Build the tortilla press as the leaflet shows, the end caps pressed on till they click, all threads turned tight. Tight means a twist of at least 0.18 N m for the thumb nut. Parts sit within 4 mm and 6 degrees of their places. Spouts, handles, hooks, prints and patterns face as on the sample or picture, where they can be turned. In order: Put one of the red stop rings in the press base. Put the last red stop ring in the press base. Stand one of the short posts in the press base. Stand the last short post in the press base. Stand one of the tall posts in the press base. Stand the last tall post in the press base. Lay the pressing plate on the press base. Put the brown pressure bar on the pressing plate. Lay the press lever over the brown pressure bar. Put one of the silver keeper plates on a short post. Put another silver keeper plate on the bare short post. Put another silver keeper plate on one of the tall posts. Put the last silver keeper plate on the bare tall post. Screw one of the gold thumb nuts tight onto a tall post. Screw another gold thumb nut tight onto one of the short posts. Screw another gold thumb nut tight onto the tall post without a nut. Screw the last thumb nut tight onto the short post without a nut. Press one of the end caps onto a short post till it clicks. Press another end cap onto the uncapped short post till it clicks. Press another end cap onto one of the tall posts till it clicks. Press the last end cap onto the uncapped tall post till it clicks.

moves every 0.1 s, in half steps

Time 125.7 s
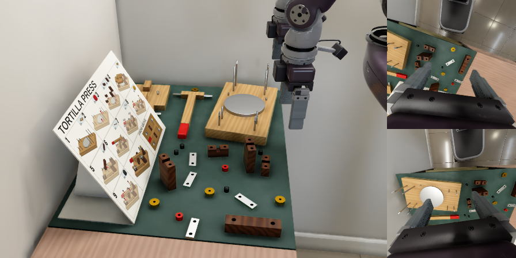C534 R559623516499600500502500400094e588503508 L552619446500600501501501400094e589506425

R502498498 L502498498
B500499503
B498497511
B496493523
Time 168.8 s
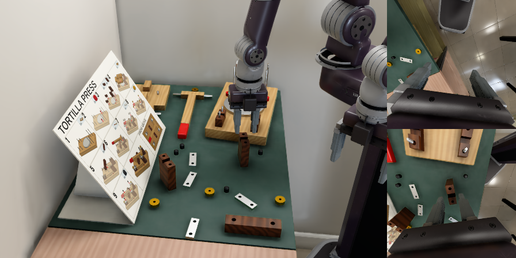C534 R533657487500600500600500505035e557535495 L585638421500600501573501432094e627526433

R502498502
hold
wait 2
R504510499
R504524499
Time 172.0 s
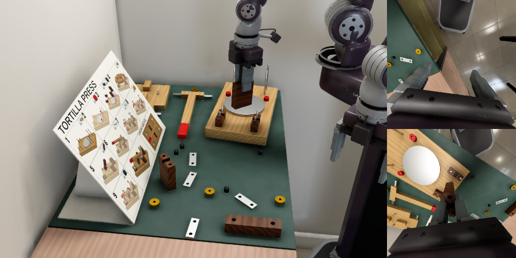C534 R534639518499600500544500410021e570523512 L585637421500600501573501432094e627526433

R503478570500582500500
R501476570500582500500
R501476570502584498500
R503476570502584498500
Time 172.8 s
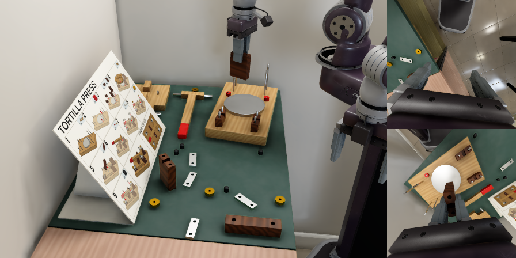C534 R535630548499600499434499425021e574521523 L585637421500600501573501432094e627526433

R502474576502584500500
R502476578502584500500
R503486580502584500500
R503500580500582500500
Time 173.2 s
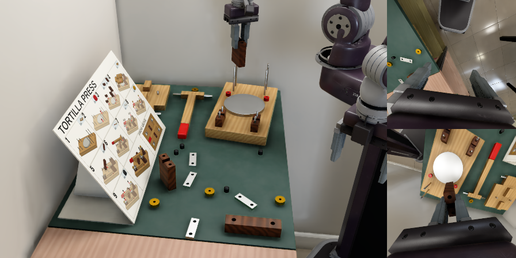C534 R535627564499600500403499474021e573521529 L585637421500600501573501432094e627526433

R503514580502582500500
R502522576502576500500
R502518558502558500500
R501512538502540502500
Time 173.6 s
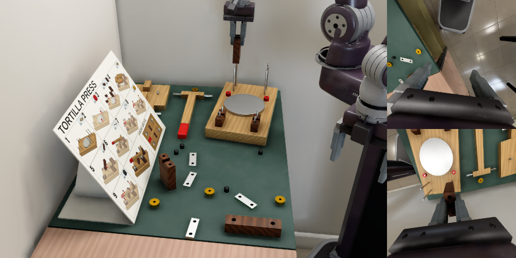C534 R535630578499600500402499521021e570526539 L585637422500600500573501432094e627526433

R503504520502522502500
hold
R502498500500500500500
hold
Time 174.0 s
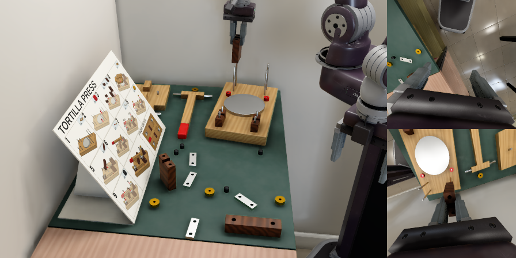C534 R535631579499600501404499527021e570527540 L585637421500600501573501432094e627526433

hold
R500502500
R500506498
R502508498
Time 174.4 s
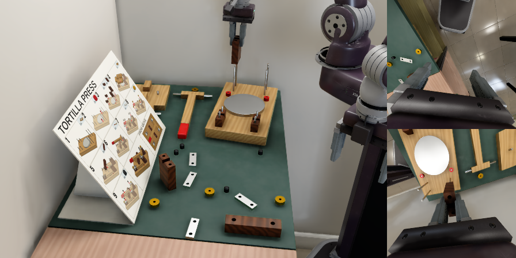C534 R535632579499600501404499527021e569528541 L585637421500600500573501432094e627526433

R502508498
R502508500
R502510500
R502512500
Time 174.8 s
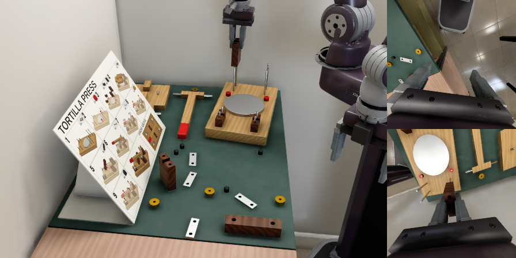C534 R535635579499600500404499527021e568529542 L585637421500600500573501432094e627526433

R502514498
R502514498
R502512498
R502506500
